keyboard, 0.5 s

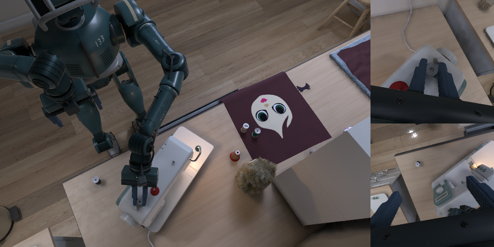R -288 692 338, 0 100 0, 87 0 49, 110. L -123 894 119, -6 71 -71, -100 -1 7, 19. Camera 1208, 3 91 41, 100 -3 0

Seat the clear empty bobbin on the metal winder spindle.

L> f5 z10
